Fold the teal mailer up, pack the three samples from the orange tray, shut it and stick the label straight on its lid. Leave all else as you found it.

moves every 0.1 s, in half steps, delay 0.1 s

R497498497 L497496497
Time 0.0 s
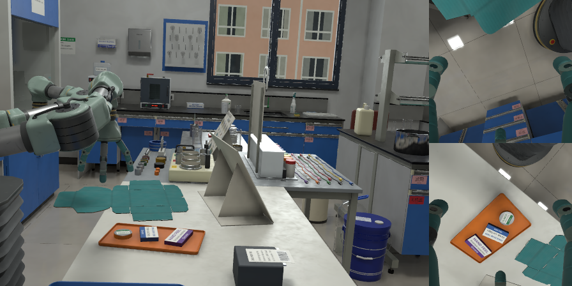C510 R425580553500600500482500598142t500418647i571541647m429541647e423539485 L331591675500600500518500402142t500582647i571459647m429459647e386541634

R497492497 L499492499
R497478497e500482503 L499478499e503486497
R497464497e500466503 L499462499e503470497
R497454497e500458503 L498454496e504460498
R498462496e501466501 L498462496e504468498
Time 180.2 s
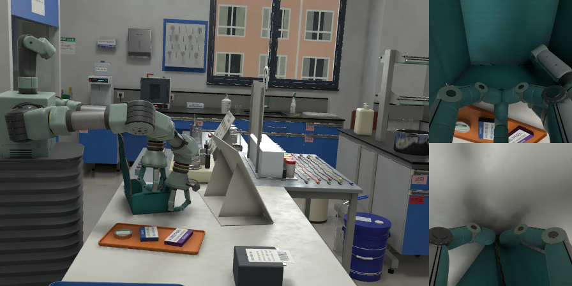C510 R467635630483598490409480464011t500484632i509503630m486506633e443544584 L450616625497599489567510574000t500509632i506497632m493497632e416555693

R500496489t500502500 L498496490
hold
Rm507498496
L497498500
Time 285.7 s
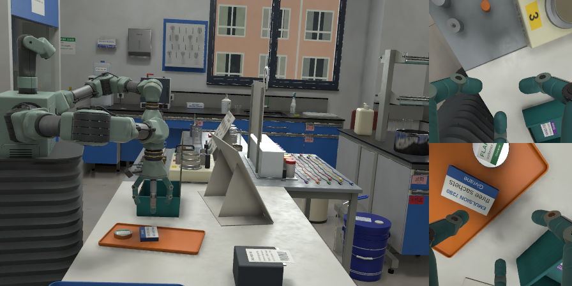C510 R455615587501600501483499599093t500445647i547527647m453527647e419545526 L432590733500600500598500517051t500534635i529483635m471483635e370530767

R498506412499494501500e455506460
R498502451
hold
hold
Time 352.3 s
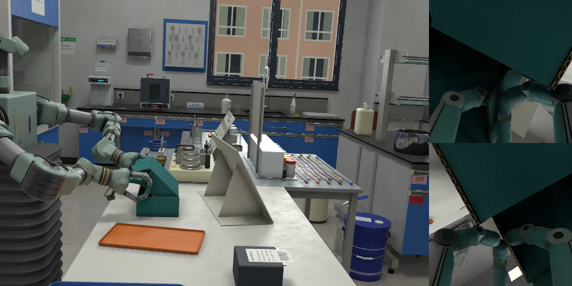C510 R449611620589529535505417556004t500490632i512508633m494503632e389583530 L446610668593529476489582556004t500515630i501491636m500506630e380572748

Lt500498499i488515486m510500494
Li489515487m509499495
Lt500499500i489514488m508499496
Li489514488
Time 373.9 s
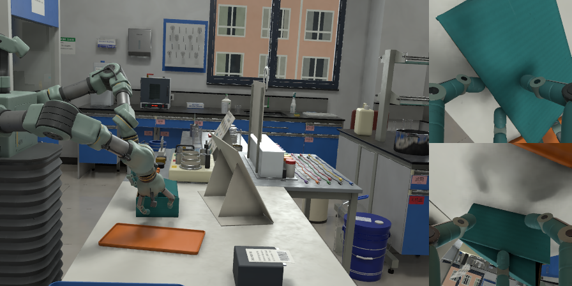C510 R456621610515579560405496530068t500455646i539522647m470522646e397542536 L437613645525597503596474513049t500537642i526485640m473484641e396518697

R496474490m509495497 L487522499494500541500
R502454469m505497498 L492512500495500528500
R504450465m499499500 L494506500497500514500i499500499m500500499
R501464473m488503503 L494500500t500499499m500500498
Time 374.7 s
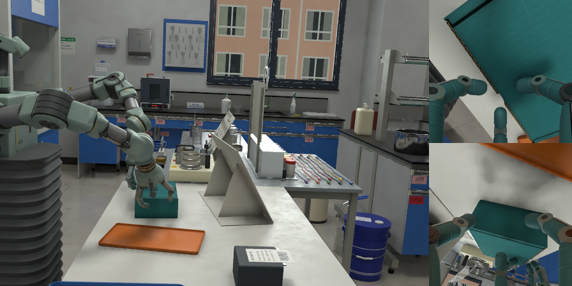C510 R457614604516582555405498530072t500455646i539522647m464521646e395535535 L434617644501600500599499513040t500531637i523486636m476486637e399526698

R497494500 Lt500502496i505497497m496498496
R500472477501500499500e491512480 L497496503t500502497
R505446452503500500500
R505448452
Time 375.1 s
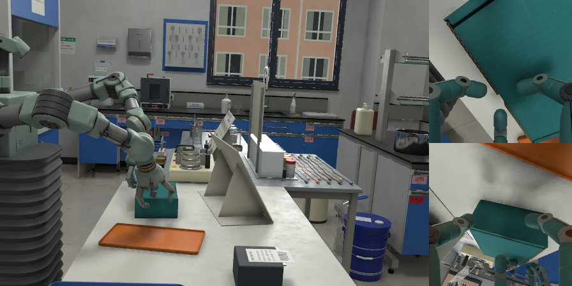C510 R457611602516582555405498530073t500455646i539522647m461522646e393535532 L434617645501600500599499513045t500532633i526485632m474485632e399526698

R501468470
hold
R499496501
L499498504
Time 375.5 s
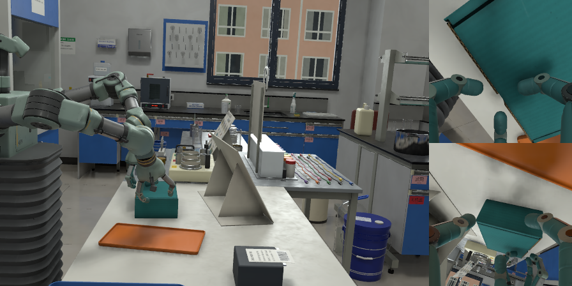C510 R458606597516581556405498530073t500455646i539522647m461522646e391534529 L434617644501600500599499513047t500532633i528484633m473484632e399526698

R497496503
hold
hold
hold
L499498501
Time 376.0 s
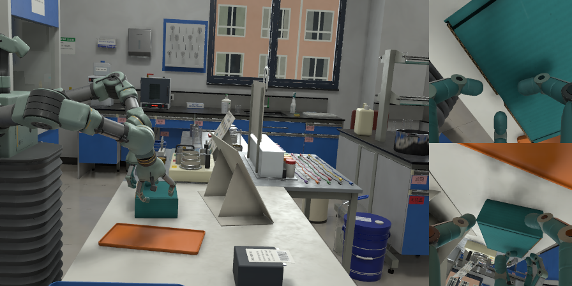C510 R458606597516581556405498530073t500455646i539522647m461522646e391534529 L434617645501600500599499513048t500532633i528484633m473484632e399526698

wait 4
L497504503
L497508503
L497512503
L497512500
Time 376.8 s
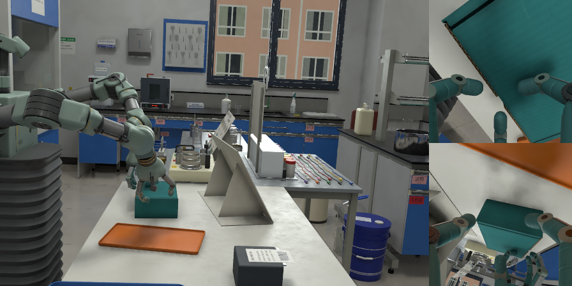C510 R458606597516581556405498530073t500455646i539522647m461522646e391534530 L434618645501600500599499513048t500532633i528484633m473484632e400527698

L497514500
L496514502
hold
hold
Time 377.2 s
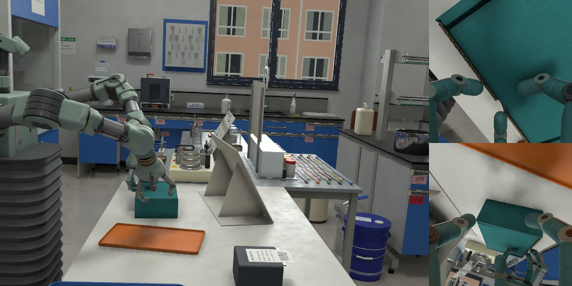C510 R458606597516581556405498530073t500455646i539522647m461522646e391534530 L434620644502600500599498513047t500531632i528484633m473484632e400528698

hold
L496506502
Lt500501502
L496508502
hold
Lt500502503
hold
hold
L494508503
Lt500503504m499500500
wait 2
R500466486 L496506502
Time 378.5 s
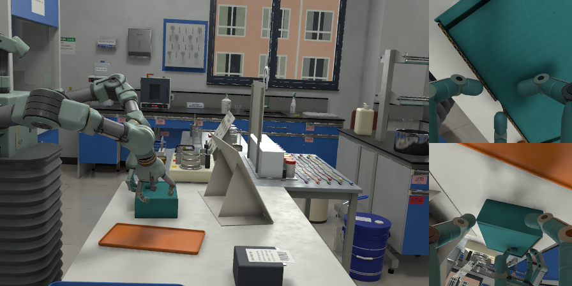C510 R458606597516581556405498530073t500455646i539522647m461522646e391534530 L434620644503600500599497513047t500531632i528484633m472484632e400528698

R499434469t500501500i499500500m501499500 L496502502499500501500
R499414452t500504499i495497499m506496499 L496498502500500500500t500504504
R492416448t500503498i497498497m504498496 L496490502t500504504
R486426445t500502500i497498499m504498499 L494468503
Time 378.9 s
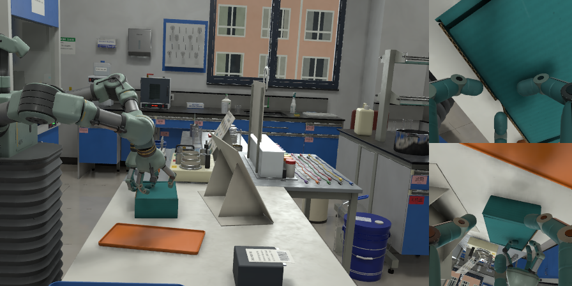C510 R458596591516581556405498530068t500457646i537521646m464521646e388531527 L434620644503600500599497514048t500531633i528484633m472484633e400528698

R485430447t500505499i494497498m506497498 L492444509t500504503
R483434445t500504494i497499494m502499495 L477422527t500500499m500500501
R482432447t500503494i498499494 L460414547i501500501m500499501
R482432447t500501495i500500495m500500495 L446412565t500498498
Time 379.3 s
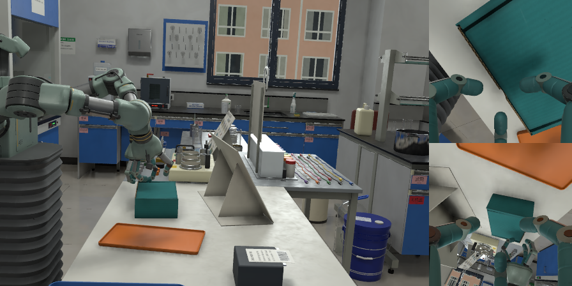C510 R456585581516581556405498530057t500462642i531518642m469518641e382526522 L432611646503600500599497513050t500535635i528484633m472484633e398522700

R482434447t500503495i498499494m502499494e478494482 L441412573m499499501
R483436445i497498494m503498494 L438412576
R483436445t500505495i497498495m503498495 L438412573t500501501i501499501m499500501
R483434445t500502497i496498497m504498497 L438410573
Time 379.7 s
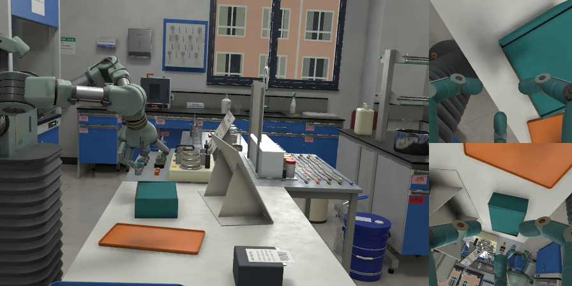C510 R453572570516581556405498530050t500466636i528516634m472516634e376523517 L421594660503600500599497513050t500533634i529484634m471483634e386508717

R482434447t500506497i496498499m504498499 L439416569
R482434447t500502498i496498499m504497500 L457440550
R483438451t500502499i496498500m503498500
R489456465t500501500
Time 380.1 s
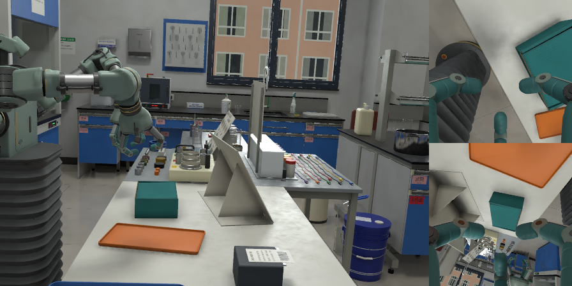C510 R451563562516581556405498530042t500470633i525515633m476514633e373521516 L413583669503600499599497513052t500534635i530483635m471483634e378502726

Rt500502500 L499498501
Rt500503500
R497496503i499499499
Rt500502500i500500499
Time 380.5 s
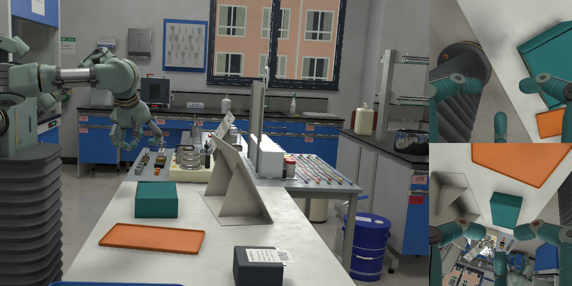C510 R451559558516581556405497530038t500472633i523513633m477513633e371519516 L413583669503600500599497513052t500534635i530483635m471483634e377501727

hold
Ri501500500
hold
hold
R497498503
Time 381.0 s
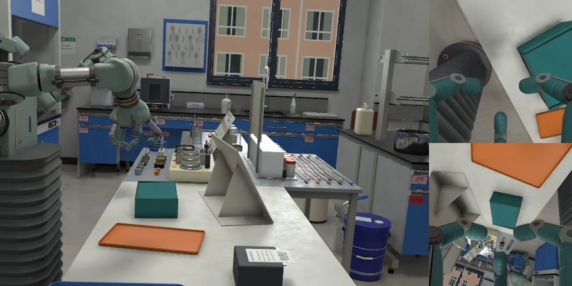C510 R451559558516581556405497530037t500473633i523513632m477513633e371519516 L413583669503600500599497513052t500534635i530483635m471483634e377501727

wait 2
L497498503
R497498503501500499500
R499500504504498496500
R503502506508496491500
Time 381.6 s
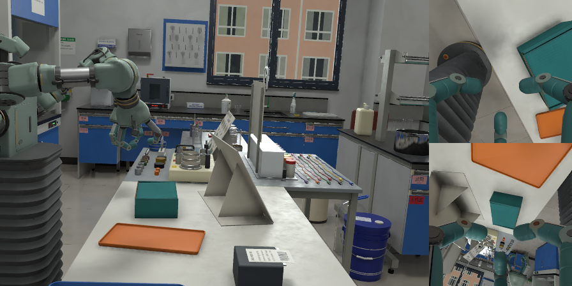C510 R451559558516581557405498530037t500473633i523513632m477513633e371519515 L413583669503600500599497513052t500534635i530483635m471483634e377501727

R507504507511494486500
R510504507514494483500
R514506505517494477500
R516504504519494471500
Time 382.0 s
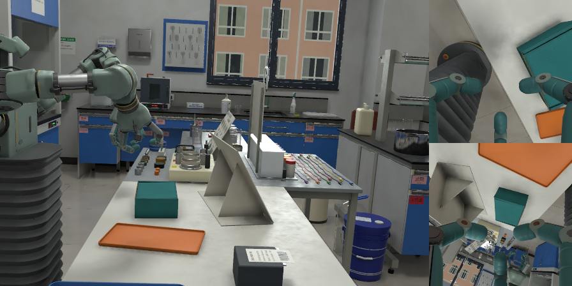C510 R453560559521574564404505526037t500473633i523513632m477513633e370524512 L413583669503600500599497513052t500534635i530483635m471483634e377501727

R518502501521496467500
R520498497523498464500
R522496491525502460500
R524492478526506456500
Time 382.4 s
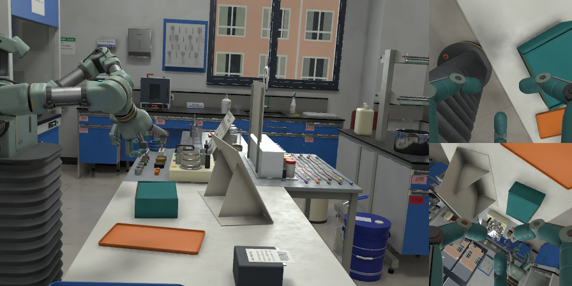C510 R457560559531562572405519526037t500473633i523513632m477513633e368530509 L413583669503600500599497513052t500534635i530483635m471483634e377501727

R523486467524512451500
R523480453523518450500e463552467
R521476437522526449500e450550466
R520472419519534449500
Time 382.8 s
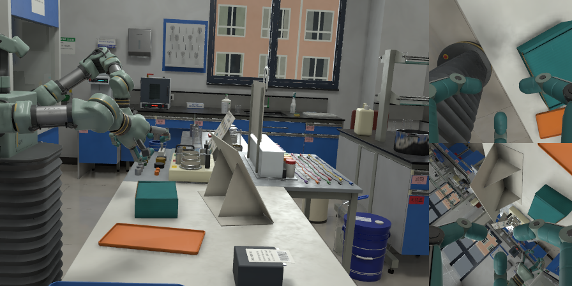C510 R463557552554536576418542539037t500473633i523513632m477513633e360542501 L413583669503600500599497513052t500534635i530483635m471483634e377501727

R514470399514540447500
R505468380509548450500
R494468359503556453500
R481470341499562458500
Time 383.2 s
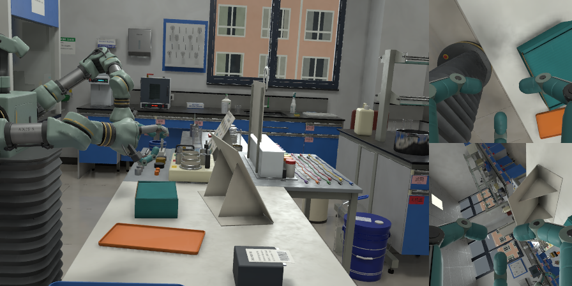C510 R466553535577513563443558558037t500473633i523513632m477513633e351548496 L413583669503600500599497513052t500534635i530483635m471483634e377501727

R465472325494568463500
R448476314489574471500
R430476308484578479500
R411478307479580488500
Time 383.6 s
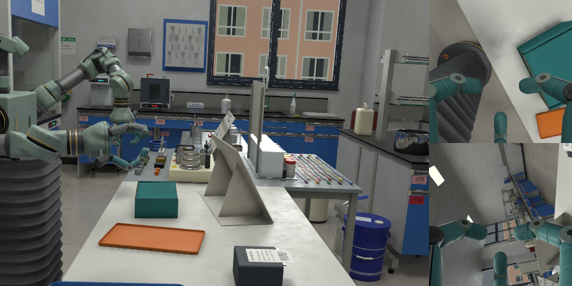C510 R459548498598495521488570571037t500473633i523513632m477513633e331554490 L413583669503600500599497513052t500534635i530483635m471483634e377501727

R391478310474580498500
R375478319472580506500e402480498
R362474332469578515500e403468506
R353476347468576522500e414466509
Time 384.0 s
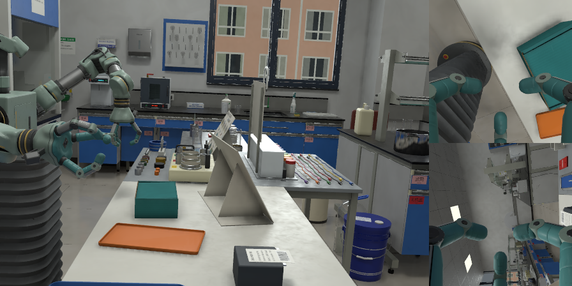C510 R440544464597496475518580557037t500473633i523513632m477513633e313551490 L413583669503600500599497513052t500534635i530483635m471483634e377501727

R349480366468572530500e417452514
R352488388470568537500e428448517
R361504408473564549500e447442518
R374524429477558558500e465444516
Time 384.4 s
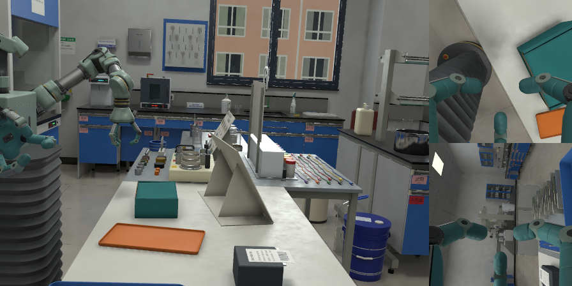C510 R417543443581504442520592534037t500473633i523513632m477513633e301545492 L413583669503600500599497513052t500534635i530483635m471483634e377501727

R386544446482552565500
R396558458487546571500
R400564471490540574500
R405560481492536575500e514448511
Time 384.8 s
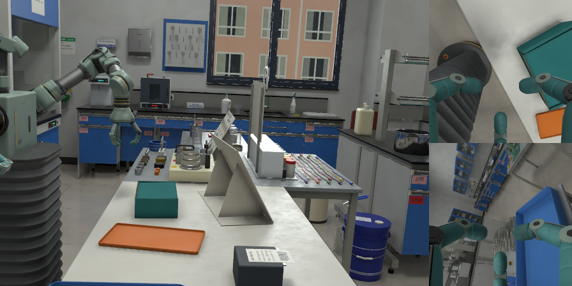C510 R395553432551525417486597521037t500473633i523513632m477513633e296532495 L413583669503600500599497513052t500534635i530483635m471483634e377501727

R406550491493532574500e516456510
R411540498494528572500e520460508
R415528502497524569500e521460509
R422520506498520565500e523462508
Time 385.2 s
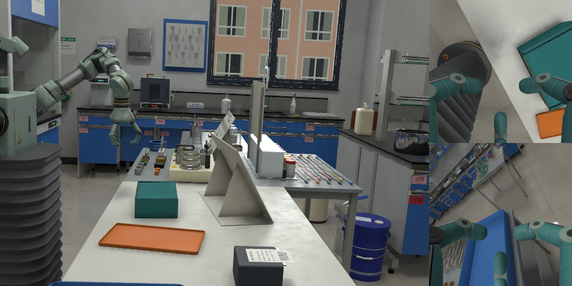C510 R378562430522537410450584522037t500473633i523513632m477513633e298524497 L413583669503600500599497513052t500534635i530483635m471483634e377501727

R431512508498518559500e523466508
R438506510498516554500e524470507
R448502511498514548500e523476505
R456500511499510541500
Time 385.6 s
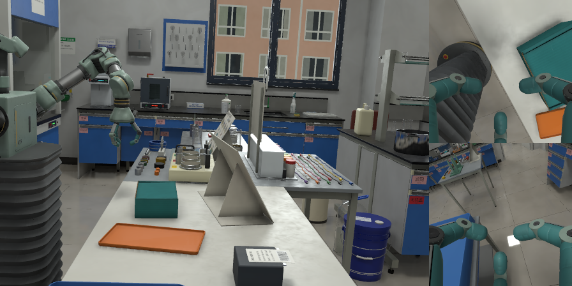C510 R367564431500539408427563527037t500473633i523513632m477513633e301518499 L413583669503600500599497513052t500534635i530483635m471483634e377501727

R465496511499508535500
R469496509501506528500
R478494509500504520500
R486496506500504511500
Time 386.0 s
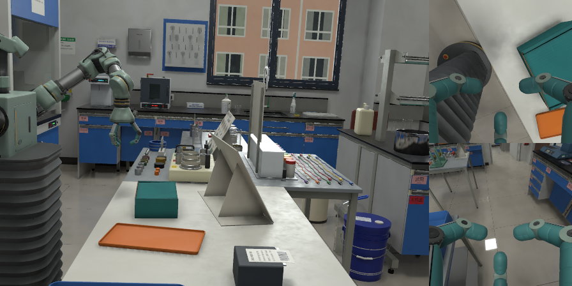C510 R361564432489538408418548530037t500473633i523513632m477513633e303515500 L413583669503600500599497513052t500534635i530483635m471483634e377501727

hold
hold
R499496501500500500500
hold
R497496503
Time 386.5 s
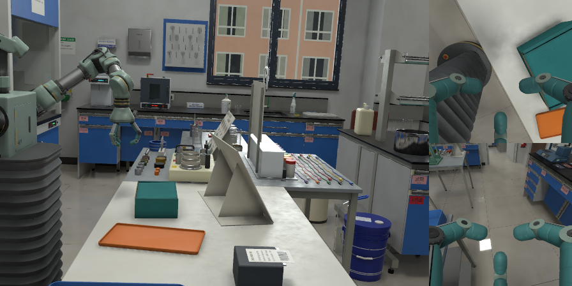C510 R361564432487538408417546531037t500473633i523513632m477513633e304514500 L413583669503600500599497513052t500534635i530483635m471483634e377501727

hold
Lt500506505i505497505m495497505
Lt500519511i518490512m482489512
Lt500537512i530483513m470483513
Lt500537507i534480507m465480507
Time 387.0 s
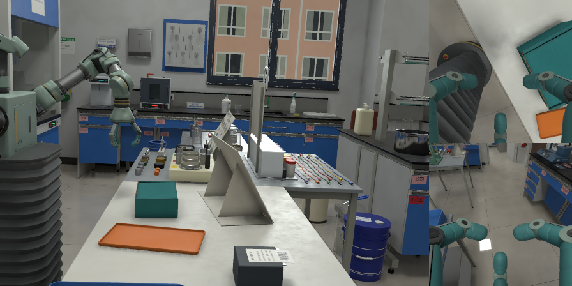C510 R361564432487538408417546531037t500473633i523513632m477513633e304514500 L413583669503600500599497513075t500545643i540477643m460477643e377501727

Lt500528502i523487502m477487502
Lt500515498i514492498m486492498
Lt500507499
hold
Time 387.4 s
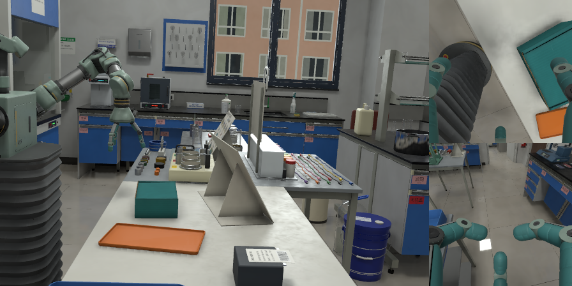C510 R361564432487538408417546531037t500473633i523513632m477513633e304514500 L413583669503600500599497513142t500580647i569460647m431460647e377501727

hold
hold
B500498505
B499494513
B498489523
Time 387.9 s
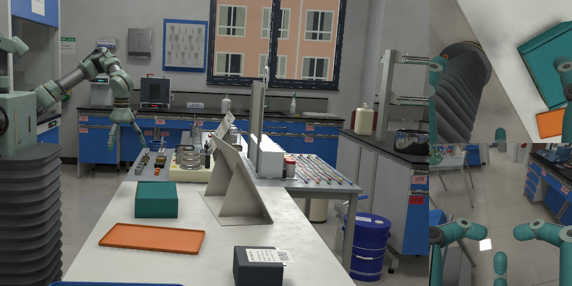C510 R362563433488538408417546530037t500473633i523513632m477513633e306514499 L413583670503600500599497514142t500582647i571459646m430459646e375501727

B498484532
B498479541
B498476549
B498472557
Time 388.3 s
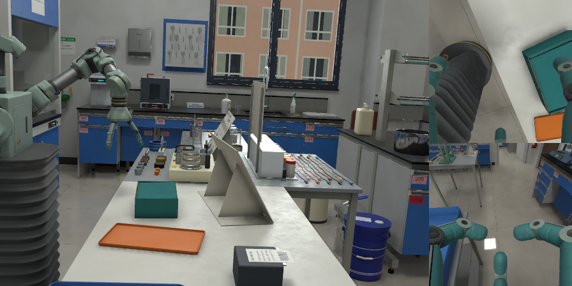C510 R378563432496538407414546523037t500473633i523513632m477513633e316514494 L409583673503600500597497522142t500582647i571459646m430459646e368501727

B497469564
B497466570
B497464575
B497461580
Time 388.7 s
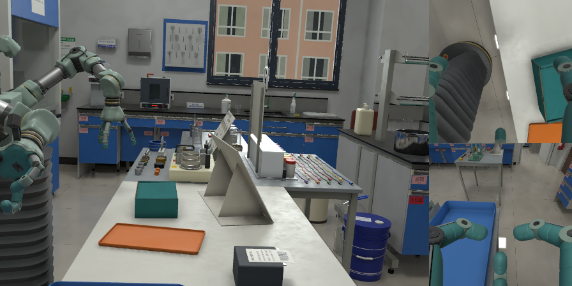C510 R414564436512538408412546507037t500473633i523513632m477513633e341514486 L401583678503600501592497539142t500582647i571459646m430459646e350501724

B497459583
B498459584
B498459585
B497459585
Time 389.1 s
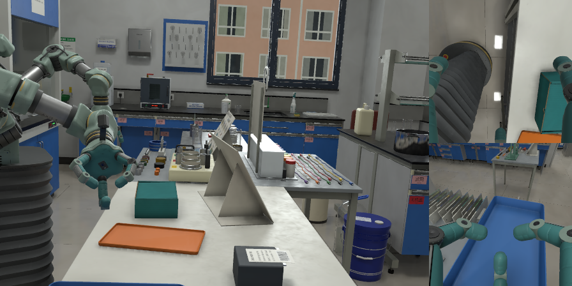C510 R463564452536538415413546484037t500473633i523513632m477513633e385514482 L387582683502600501578497562142t500582647i571459646m430459646e323502712

B497459583
B497461580
B498463577
B498465572
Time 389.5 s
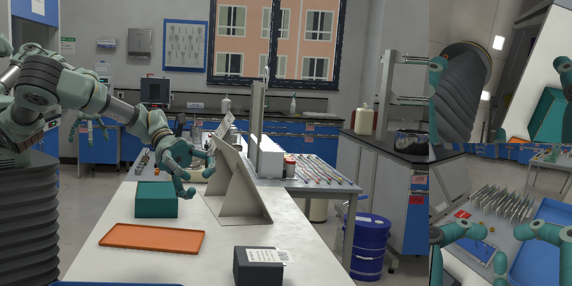C510 R498564475553538424418546466037t500473633i523513632m477513633e411514486 L375583684502600502563497577142t500582647i571459646m430459646e309502702

B497467566
B497471560
B498475552
B498479544
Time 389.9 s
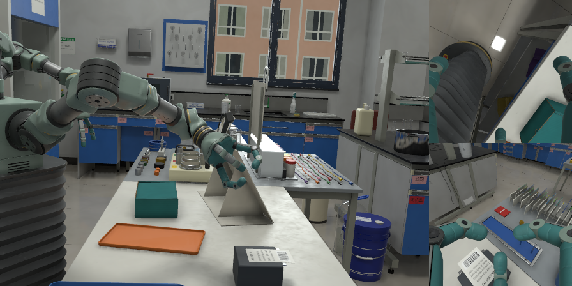C510 R529564505568538437428546449037t500473633i523513632m477513633e443514498 L363583683501600502545497589142t500582647i571459646m430459646e294502684

B498483535
B498487526
B499492516
hold
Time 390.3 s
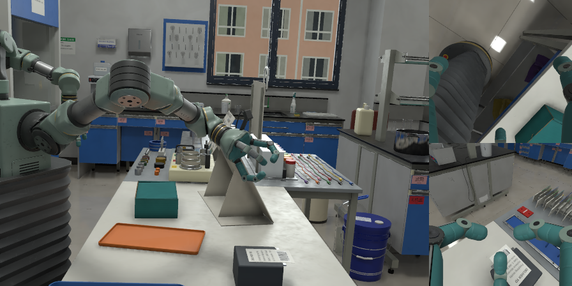C510 R539564520574538444433546442037t500473633i523513632m477513633e453514504 L358583681501600502537497593142t500582647i571459646m430459646e289502678

hold
hold
hold
hold
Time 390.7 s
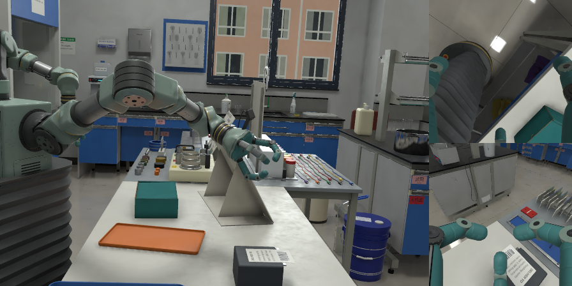C510 R540563521574538445433546442037t500473633i523513632m477513633e453514504 L357583681501600502536497593142t500582647i571459646m430459646e289501677

hold
R511540497500522500500 Lt500491500i495503500m505503500
R524580498500544500500i499500500m501500500 Lt500488500i492505500m509505500
R535616501500560500500t500501500 Lt500489499i489506500m511506500
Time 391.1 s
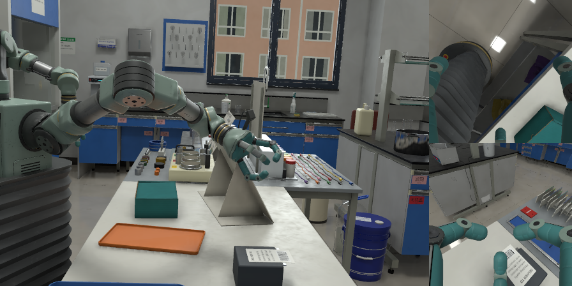C510 R541567520571538440430547446037t500473633i523513632m477513633e459519509 L357582681501600502536497593140t500578647i568461647m432461647e290501677

R540624499500564500500e601676574 Lt500492499i490506500m510506500
R537618494499558499500 Lt500494500i490506500m510506500
R529606487499554499500 Lt500495500i490506500m510506500
R521598484499548499500 Lt500495500i490506500m510506500
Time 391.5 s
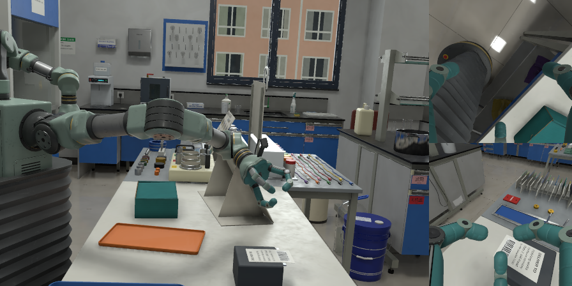C510 R547585521548538421416546472036t500474633i522513632m478513633e472541519 L358583682501600502536497593116t500567646i557467647m443467647e290501677

R514598488500542500500 Lt500494500i490506500m510506500
R510596498499530501500 Lt500492500i490506500m511506500
R506590506497516500500 Lt500491500i490506500m511506500
R502572504 Lt500491500i490506500m510506500
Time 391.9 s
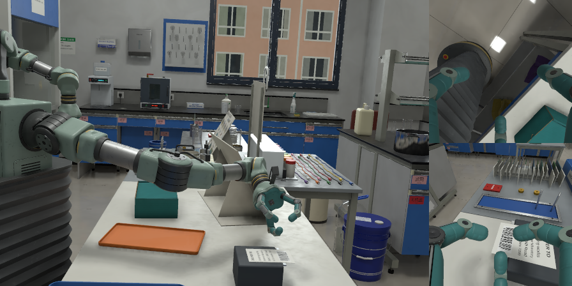C510 R550606518523539411411545497036t500474633i522513632m478513633e476578537 L358583681501600502536497593090t500559647i544475647m457475647e289501677

R500542500 Lt500491500i489506500m510506500
Lt500492500i489506500m510506500
Lt500490500i490505500m509505500
Lt500488500i495502500m505503500
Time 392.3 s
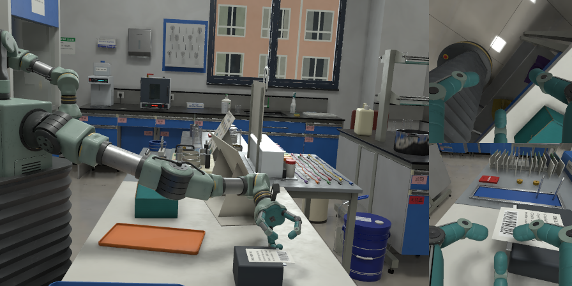C510 R551614519523538410411546497036t500474633i522513632m478513633e475580539 L357583681501600502536497593064t500548647i532482647m468482647e289501677

Lt500488500i496502500m503502500
Lt500488500m502501500
Lt500498500i494504499m506503499
R494494500 L497498500t500498500i500501500m501500500
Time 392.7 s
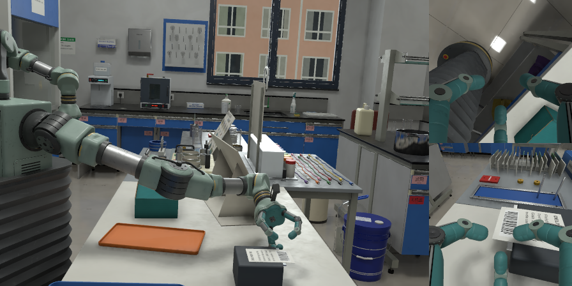C510 R551614519523538410411546497036t500474633i522513632m478513633e475580539 L358583681501600502536497593049t500535647i527484647m472484647e289501677

R494494500 Lt500498500
Li502499500
L496500499
hold
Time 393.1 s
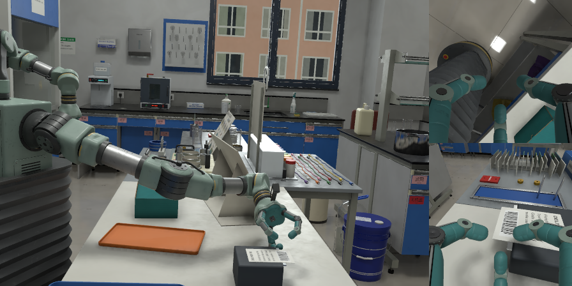C510 R551613519523538410411546497036t500474633i522513632m478513633e475580539 L358583681501600502536497593045t500532647i527485647m474485646e289501677

hold
R498514490
R502530477
R505532466t500502499i497498499m503498499
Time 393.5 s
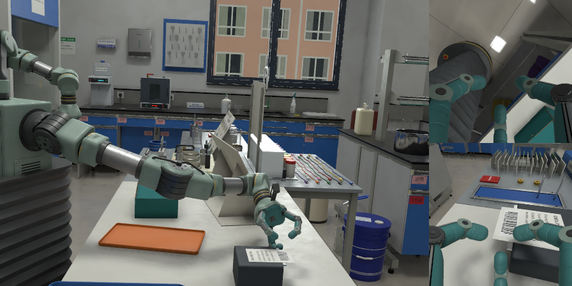C510 R551614519523538410411546497036t500474633i522513632m478513633e475580539 L357583681501600502536497593045t500531647i527485646m474485647e289501678

R506520459t500499500i500500501m500499500
R506506456t500502499i497498499m503498499
R506500456t500500501i501500501m500500501
R502496469t500501500
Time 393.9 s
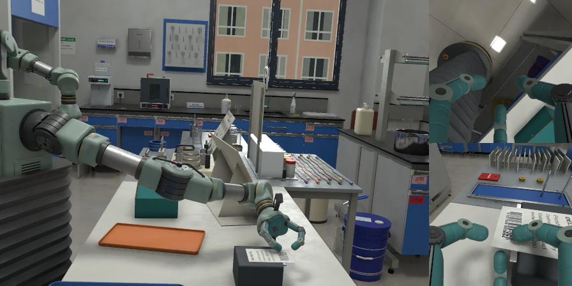C510 R553619511523537410411546497033t500475632i521512632m479512632e475581539 L358583681501600502536497593045t500531647i527485646m474485647e289501678

hold
L497498500
Rt500504500i496498500m504498500
Rt500505500m505497500
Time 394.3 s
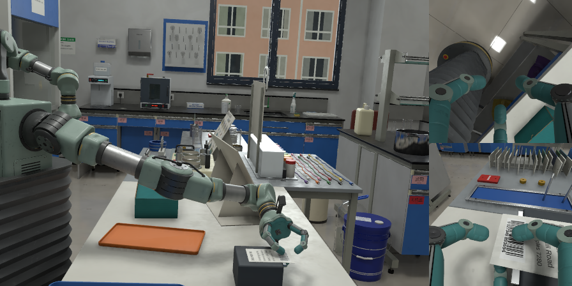C510 R554619509523538410411546497033t500475632i521512633m479512633e475580539 L357583681501600502536497593045t500531647i527485646m474485647e289501678

Ri495498500
Rt500504500i495497500m505497500
Rt500503500i496497500m505497499
Rt500503500i495497500m505497500
